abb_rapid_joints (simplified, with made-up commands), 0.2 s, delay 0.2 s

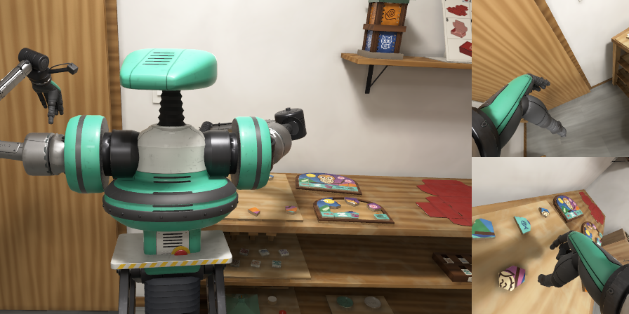R joints 105 40 -107 100 65 -103 136, 526 -232 72, 1 -2 -100, 23 -97 2, 44, tips 15 6 124, 15 86 126, 6 44 74, -10 40 66, -22 39 59. L joints 90 88 -46 115 87 -88 27, 447 373 329, 1 0 -100, -100 0 -1, 96, tips 15 12 123, 21 -106 124, 4 -106 125, -13 -107 122, -28 -104 102. Torso joints 216. Base. Camera -942 15 681, 93 -17 -33, -16 -99 5
T_ROB_R: MoveAbsJ [104.5,40.1,-107.5,100.1,65.2,-103.3,136.2], v10, fine, tool0;
T_ROB_R: g_MoveTo 43.7;
T_ROB_R: Set_thumb [15.2,6.5,124.3];
T_ROB_R: Set_index [15.2,86.5,125.6];
T_ROB_R: Set_middle [6.1,43.8,73.8];
T_ROB_R: Set_ring [-9.8,40.1,65.9];
T_ROB_R: Set_little [-21.6,39.4,59.2];
T_ROB_L: MoveAbsJ [89.9,87.6,-46.0,115.4,87.4,-88.2,27.2], v10, fine, tool0;
T_ROB_L: g_MoveTo 96.0;
T_ROB_L: Set_thumb [15.1,12.0,123.1];
T_ROB_L: Set_index [21.1,-105.7,124.2];
T_ROB_L: Set_middle [4.0,-106.2,125.3];
T_ROB_L: Set_ring [-12.5,-106.9,121.6];
T_ROB_L: Set_little [-28.1,-104.4,102.2];
Set_torso [215.9];
Set_base [0.0,0.0,0.0];

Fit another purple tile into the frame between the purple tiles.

T_ROB_R: MoveAbsJ [98.9,13.2,-103.3,68.8,71.8,-108.4,142.5], v800, fine, tool0;
T_ROB_R: g_MoveTo 43.4;
T_ROB_R: Set_thumb [15.2,6.6,124.3];
T_ROB_R: Set_index [15.2,86.6,125.6];
T_ROB_R: Set_middle [6.1,43.8,73.9];
T_ROB_R: Set_ring [-9.8,40.1,65.5];
T_ROB_R: Set_little [-21.3,39.4,58.6];
T_ROB_L: MoveAbsJ [89.8,87.8,-46.0,115.5,87.5,-88.1,27.2], v10, fine, tool0;
Set_base [-0.1,0.0,0.0];
